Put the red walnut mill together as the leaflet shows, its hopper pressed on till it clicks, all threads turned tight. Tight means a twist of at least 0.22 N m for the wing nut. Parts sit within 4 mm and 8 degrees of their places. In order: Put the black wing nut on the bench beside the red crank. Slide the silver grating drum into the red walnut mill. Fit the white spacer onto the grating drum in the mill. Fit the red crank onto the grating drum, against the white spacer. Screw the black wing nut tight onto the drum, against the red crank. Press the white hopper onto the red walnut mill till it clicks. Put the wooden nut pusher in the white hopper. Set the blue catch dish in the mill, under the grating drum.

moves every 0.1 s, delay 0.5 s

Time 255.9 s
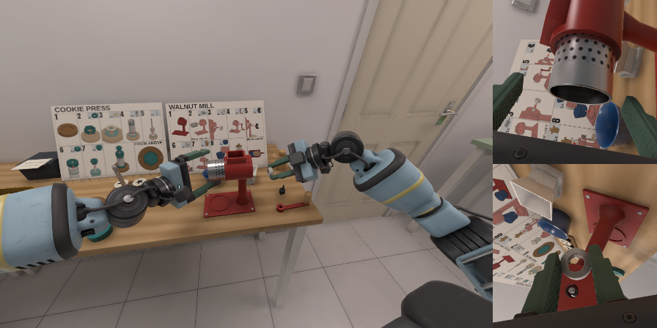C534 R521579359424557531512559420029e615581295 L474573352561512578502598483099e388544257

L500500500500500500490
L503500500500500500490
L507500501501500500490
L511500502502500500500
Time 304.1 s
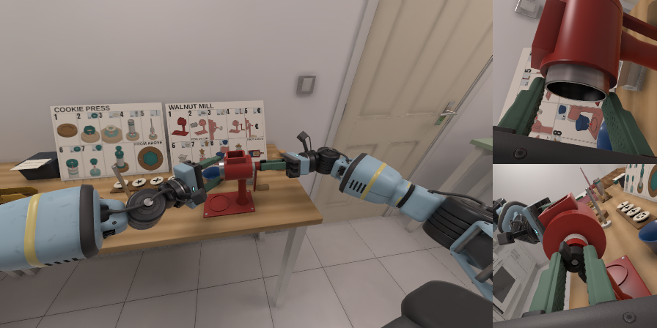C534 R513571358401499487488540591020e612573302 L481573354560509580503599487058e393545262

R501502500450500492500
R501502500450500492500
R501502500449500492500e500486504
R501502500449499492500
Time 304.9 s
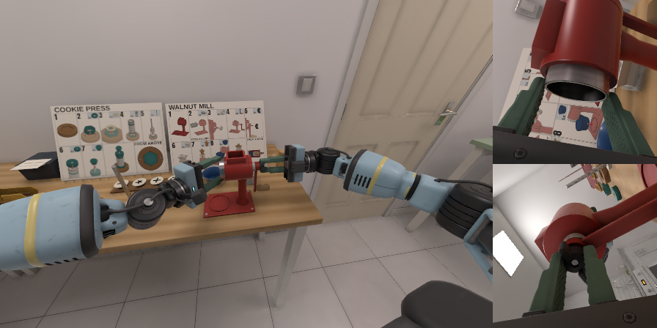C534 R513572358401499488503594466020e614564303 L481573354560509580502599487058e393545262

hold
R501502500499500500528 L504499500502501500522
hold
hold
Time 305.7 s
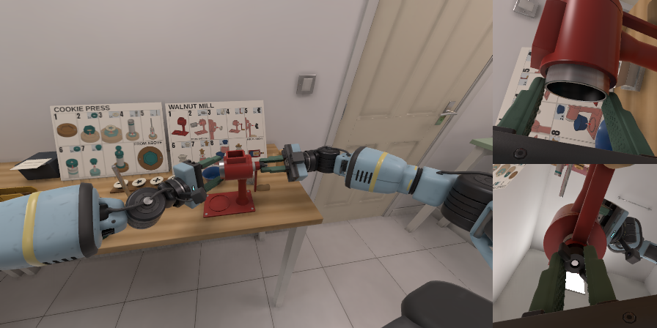C534 R513572358401501488510554417030e614560304 L482573354560509579503599487067e394545262

R525500503503499500500 L483499491
R527500502509496499500 L481499489499500499500
R524500497522491498500 L477498492494497495500
R518500492535486497500 L475499495487494490500
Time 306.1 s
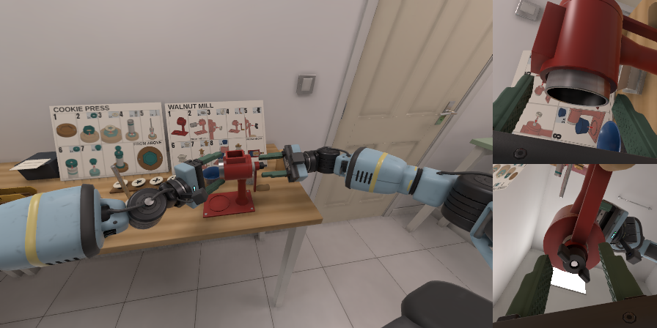C534 R513572358401501488510554416048e613560304 L482573354560508579503599488080e393546262

R515500488541484497500 L475498499481491486500
R514499487542482497500 L475498502478489483500
R514499486541481497500e501487500 L476497505477488481500
R513500487539481496500 L477498507478487481500
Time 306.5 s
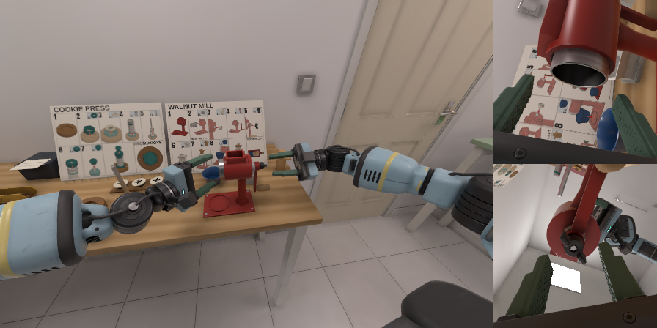C534 R523572358401502486513559420048e617559302 L475573350560508579503599487080e387546257

R512500489533484496500 L480497507481487483500
R510500492525487497500 L485498505485490487500
R506500495514492498500 L491499503492494492500
R502500499505497499500
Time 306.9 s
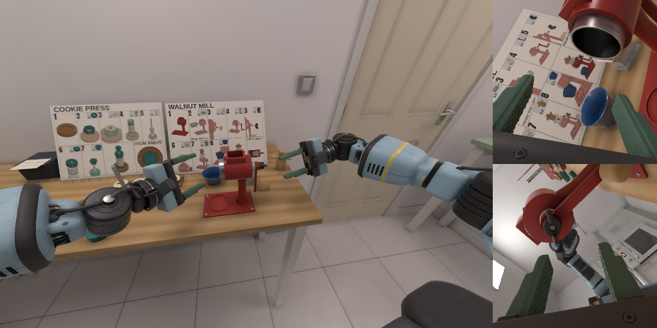C534 R530572354407520470530590468048e616557302 L465572349553518583525590465080e384538252

L499500500
R499500500 L500499500500500501500
hold
L501500500
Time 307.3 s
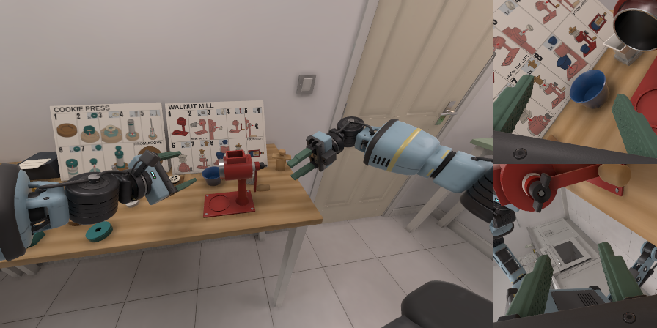C534 R535572349417543465537590522048e618552301 L456571352544530584552568448080e385528251

B501501499
B509503492
B524506480
B539510468
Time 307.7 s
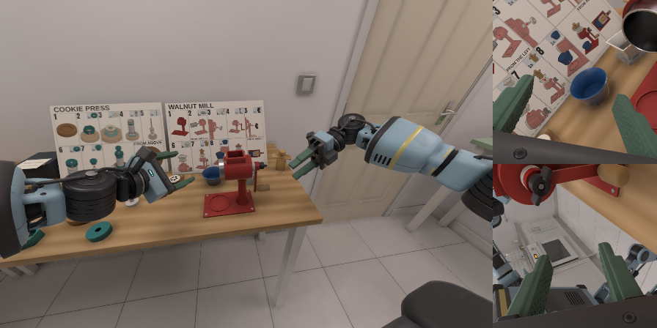C534 R535572349418545464537589527048e618552301 L455571352543531585555565448080e385527250

B547512461
B546511462
B536509470
B519505484
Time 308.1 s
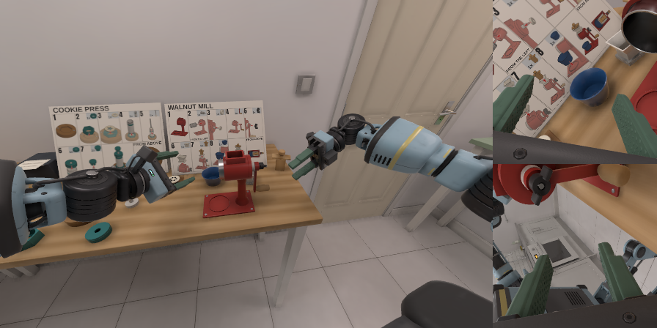C534 R535572349418545464537589527048e617552302 L455570352543531585555566448080e385527251

hold
hold
hold
hold
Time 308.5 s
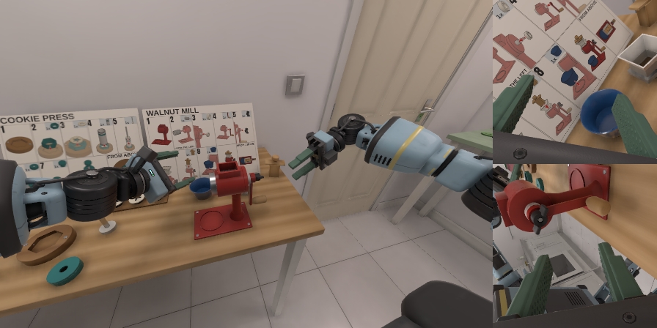C534 R535572348418545464537589527048e618552300 L456571352543531585555565448080e386526250

hold
hold
hold
R487496505511498499540 L500507499492496494528
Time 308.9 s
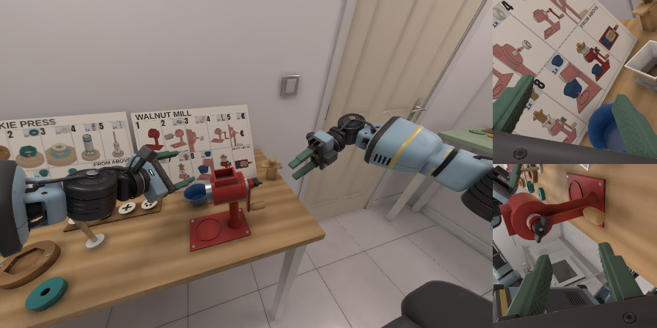C534 R535572349418545464537589527048e617552302 L456570352543531585555566448080e385527251

R474494512524495498500 L499515499483492488500
R465494517533490497500 L499517499480490485500
R463497521538488496500 L500518499481490484500
R461503522540485495500 L501518499481489484500
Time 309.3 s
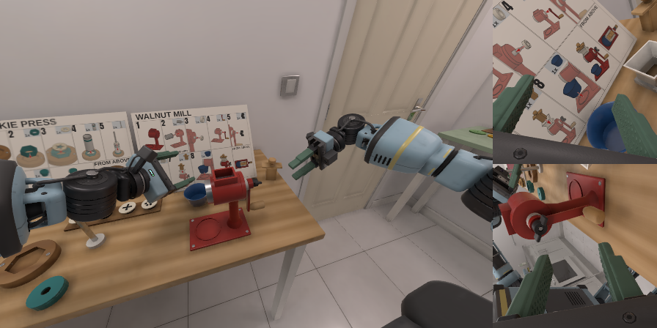C534 R535572348418545464537589527048e618552301 L456571352543531585555566448080e385527250

R461509521541482495500 L500518499481489484500
R459517516539480495500e473495514 L501518500482489484500
R458521511535480495500 L501518501484489485500
R465520505526483496500 L502511501490493491500
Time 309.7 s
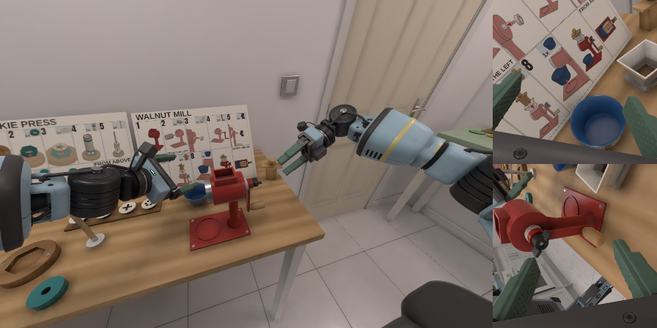C534 R526570353422557473536576555082e612550305 L455575352540541582568546443108e389522252

R476516501516489498500
R488508500508495499500 L500500499
L500500499500500500500
hold
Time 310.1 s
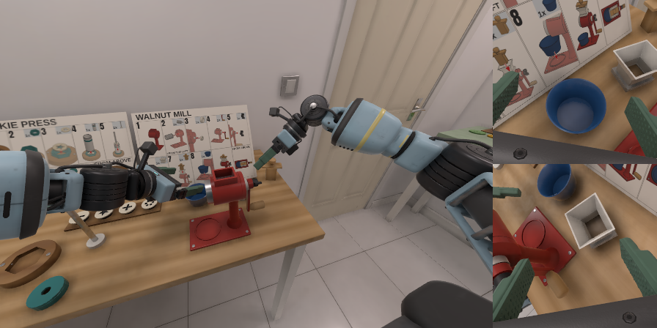C534 R509574362432573494521528594088e600547313 L456583352539554574584512447108e395517255

L500500500
R500501499 L501501501
R496509499 L503508503
R492518500 L505517506
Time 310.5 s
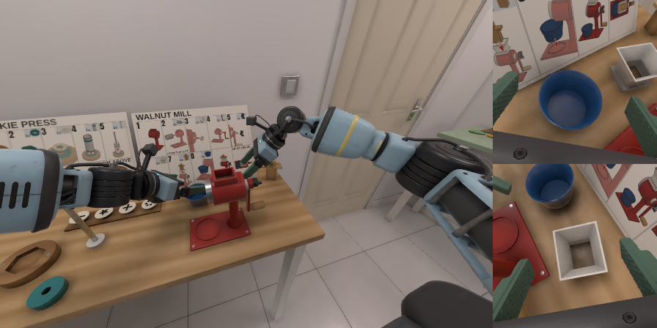C534 R498580363436577503504500600088e593548316 L456586352539558572588500452108e398515257

R489525500 L506524509
R488528500 L508525512
R489527500 L508523512
R490523500 L507520511
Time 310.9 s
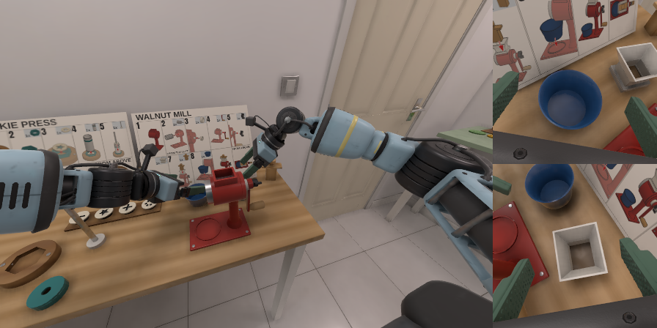C534 R497580363436577503504499600088e593548316 L456587352539557572588500452108e398516257

R491519501500501501500 L505516510
R493515500 L504514508
R496509500500500500500 L503508504
hold
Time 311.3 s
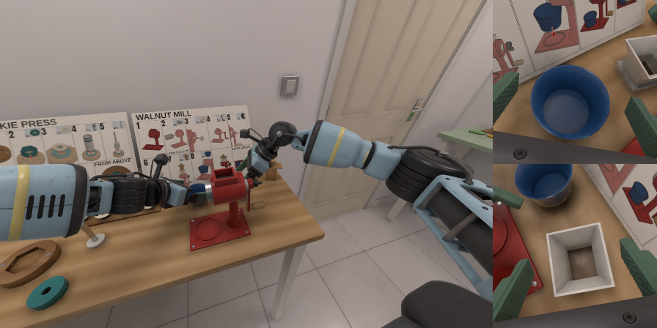C534 R493591363436577503504500600088e591552317 L459597356539558572588500452108e399524262

L500499500
hold
R500500500500500500460 L500500500500500500473
R500500500500500500460
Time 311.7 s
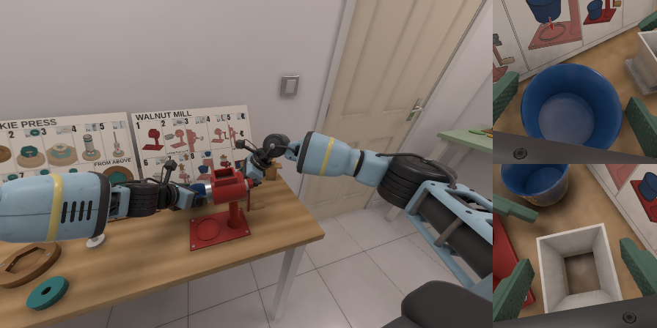C534 R489599363436576503505500600088e588557317 L461603360539558572588500452108e402532266

R500500500500500500460
R500500500500500500460
R500500500500500500490
R500500500500500500490
R500499500500500500490 L500499500500500500496
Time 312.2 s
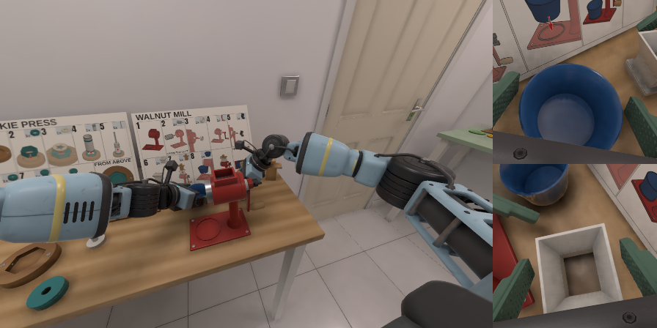C534 R489599363436577503504500600088e587557317 L461603360539557572588500452100e402532266

R500492502 L500493500
R500484504 L500487499
R503473505499497501500 L501482495500501500500
R508465504498492501500e498486501 L501481489500503500500
R514456502497488502500e498483501 L502483479500505500500
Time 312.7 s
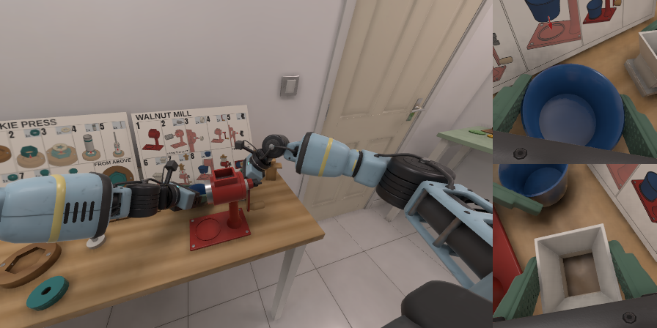C534 R489599363436577503504500600065e587557317 L462603360539558572588500452084e402532266

R517450499497486503500e498483501 L503488470500506500500
R518447495497485503500e496483501 L504493463500507500500
R517447490497485502500e496479500 L505498461500507500500
R514447485499487502500e499477499 L504501464500506500500
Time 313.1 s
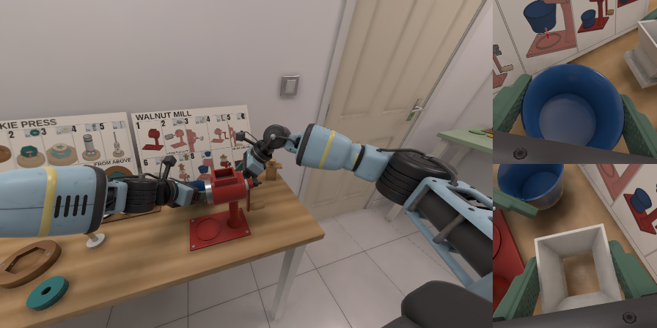C534 R490591365435576500501501600065e586555318 L462598359540557571587500451084e403528265

R511450480500490501500e501481498 L504505467500505500500
R506455474502495499500e506481497 L503504473
R501464472504499497500e511481494 L503505478
R497477475504502497500 L502505482
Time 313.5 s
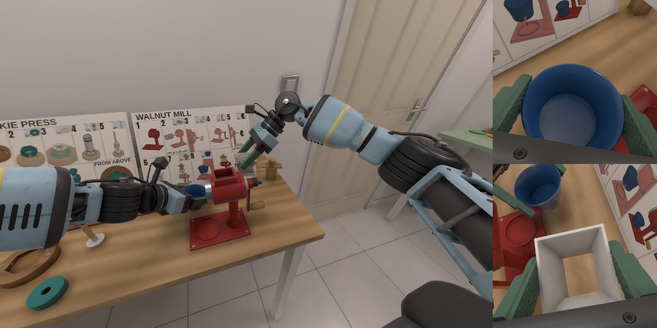C534 R498569364434573483480504598065e585547318 L463593345546557568582500443084e396522258

R495485482504504498500 L501501487
R497496491 L500503492
hold
hold
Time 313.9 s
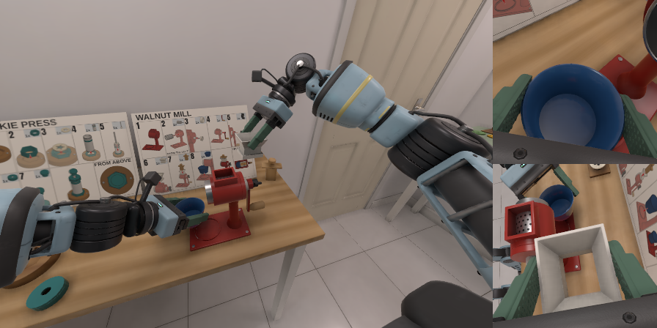C534 R501549354436574477469503595065e586538317 L464595332550557565579501439084e388524252

hold
R493501493
R486503485498500500500
R480504478497500501500 L500500500
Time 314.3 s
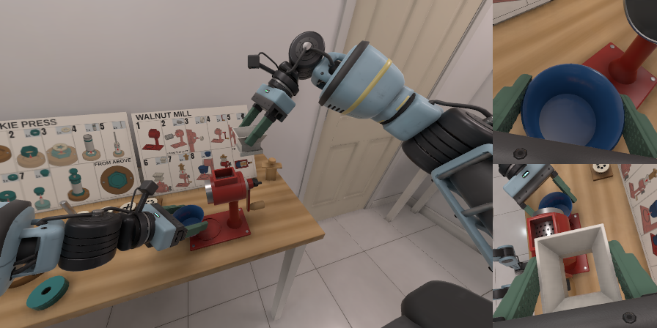C534 R500543347438576483473499596065e590534315 L465596327550557565579501439084e384527250

R477505475497500501500
R477505474497500501500
R479505476497500502500
R486506483
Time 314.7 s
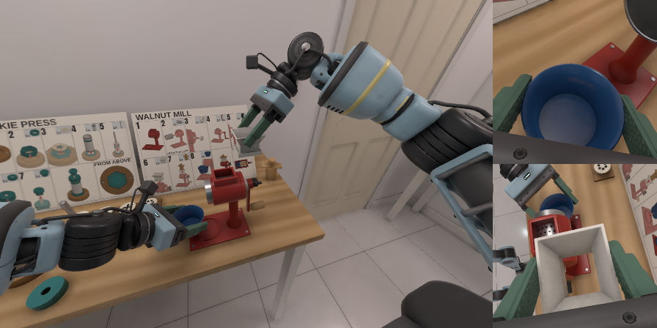C534 R498544346438576482473500596065e590534315 L465596327550557565579500439084e384527249

R493507491
R497506497
R499504499
R500502500
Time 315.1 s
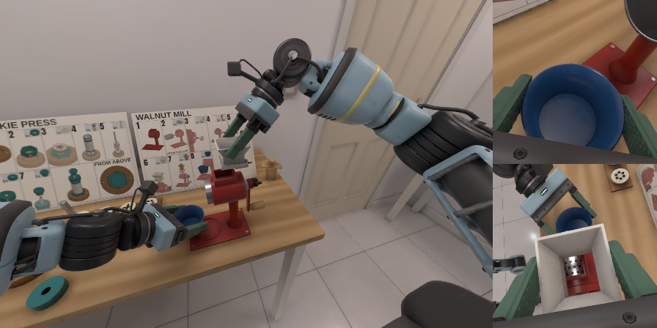C534 R488546335436574479473504596065e587535316 L465596327550557565579500439084e384527250

R500502499
R499501498
R499500497
R498500497
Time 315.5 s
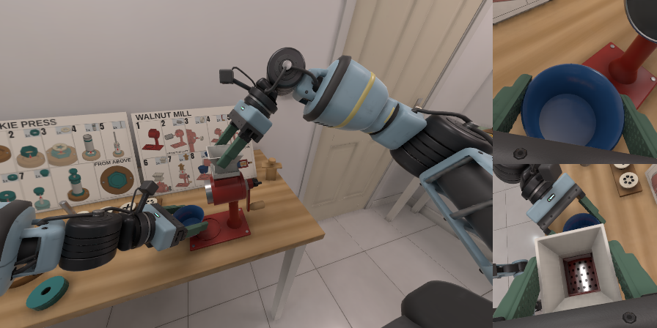C534 R485549332436573478473505596065e587537317 L465596327550557565579500439084e384527250

hold
R499501498501500499500
R499501498503500499500e500495500
R499502498504500498500e499493499
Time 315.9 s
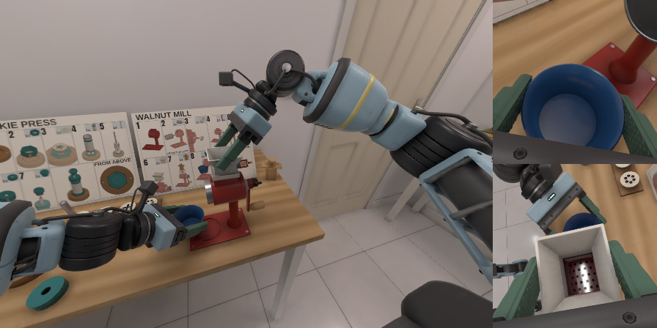C534 R485549331436573478473505596065e587537317 L465596327550557565579500439084e384527250

R499502499504500499500
R500503500502500499500
R500503501
R501503501
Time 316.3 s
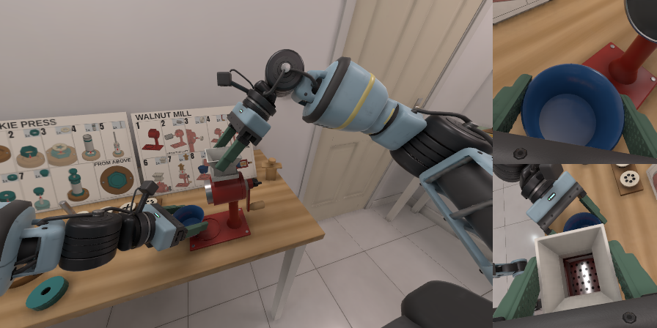C534 R484550331437575480473503596065e587536317 L465596327550557565579500439084e384527250

R501502501
hold
R500501500
hold
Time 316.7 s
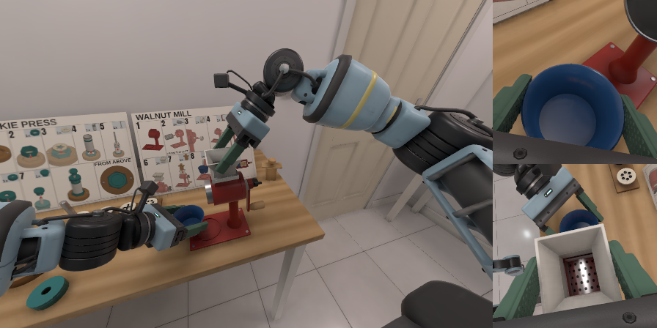C534 R484551330438577483473500596065e587535317 L465596327550557565579500439084e384527250

hold
R500503500
R499505500
R498507500
R498510500
R497512500
R497513499
R497515499
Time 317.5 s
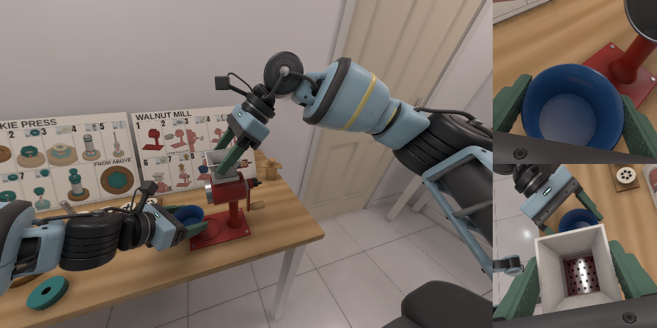C534 R484551331438576483473499596065e587535317 L465596327550557565579500439084e384527250

hold
R497515500
hold
hold
R497511500
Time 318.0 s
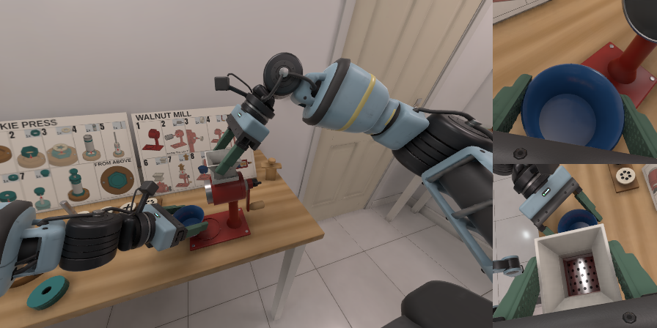C534 R484552331437576484473499596065e587536317 L465596327550557565579501439084e384528250

R498508500
R499505500
R500502501
R500500501
R500498501
hold
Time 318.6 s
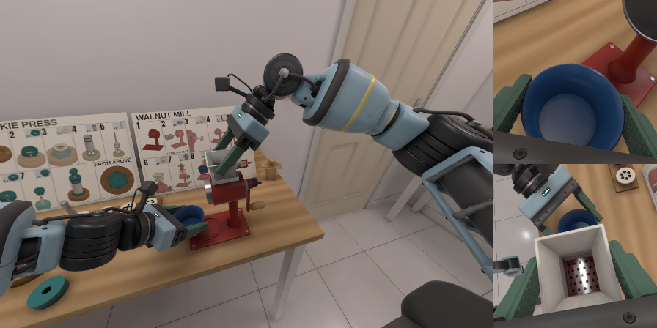C534 R484552331437576483473499596065e587536317 L465596327550557565579501439084e384528250

hold
R500498501500499499530
hold
hold
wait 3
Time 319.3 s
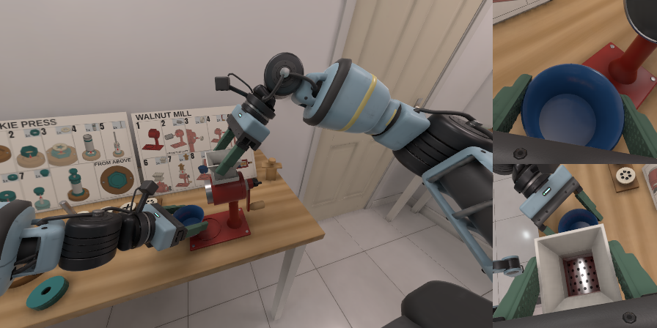C534 R484552331437576483473499596065e587536317 L465596327550557565579501439084e384527250

R502496500
R506488501
R510479503
R513474506500501500500
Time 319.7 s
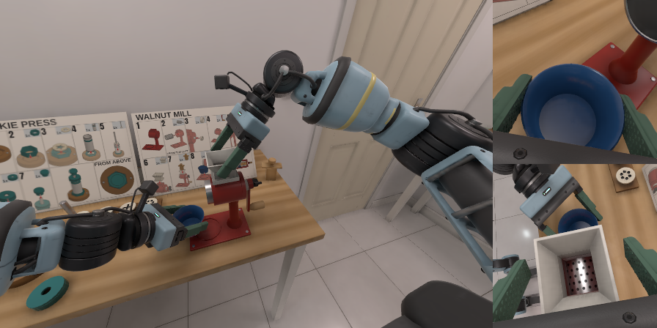C534 R484551331438577483473499596095e587535317 L465596327550557565579500439084e384527250

R519476513500504501500
R529482524500509501500e519492492
R537492534500513501500
R540502540500514501500
R539512542499513501500
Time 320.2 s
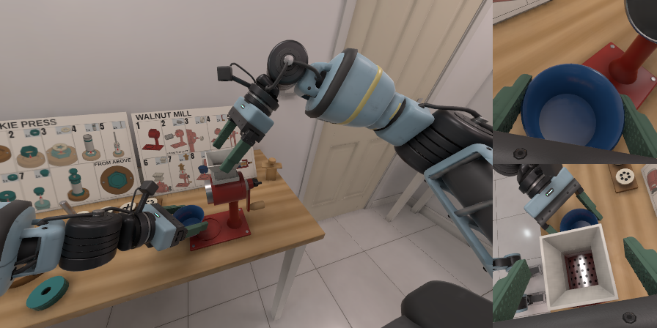C534 R487545332438577483473499596095e588532316 L465596327550557565579500439084e384527250

R536518542500512501500
R534523542500512501500
R533527541500512501500
R531530540500512501500e513511495
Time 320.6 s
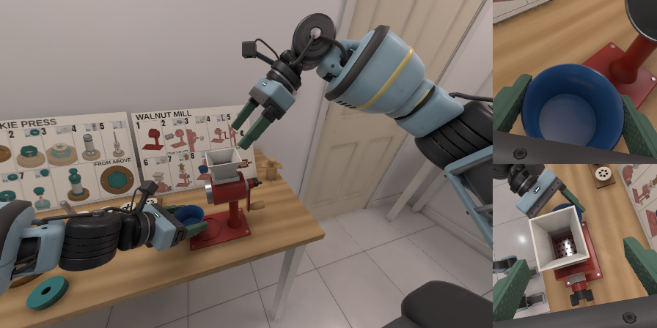C534 R499538340435576490484499599095e595531313 L465596327550557565579500439084e384527250

R529532540500512501500
R527533539501512500500
R525536538501511500500
R520531533500510501500
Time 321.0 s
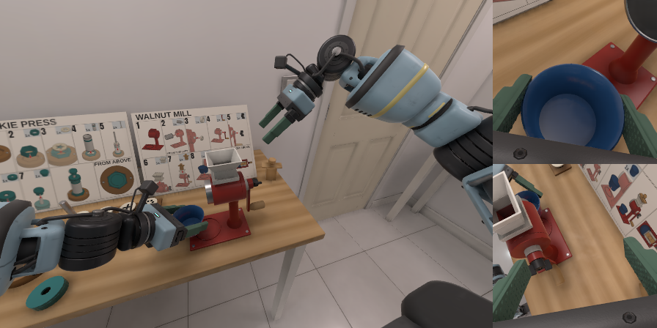C534 R515545358433575502503500600095e603536310 L465596327550557565579500439084e384527250

R514524525500508501500
R507514515500505500500
R503506506
R500501501
